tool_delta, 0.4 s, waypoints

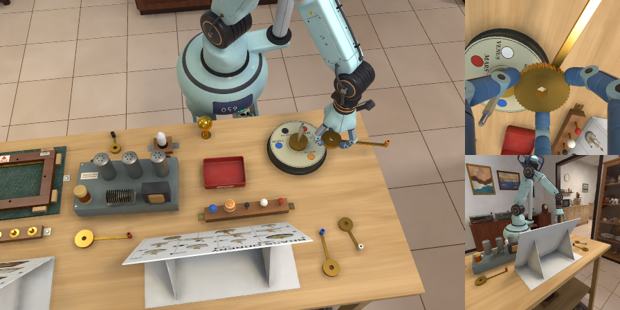R 288 978 658, 0 100 1, -15 1 -99, 53, tips 0 -35 146, 30 17 146, -30 17 146. Base. Camera 1128, 0 85 52, 100 0 0

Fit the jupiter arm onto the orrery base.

R472486486500500535485t500516495i481489493m518486492
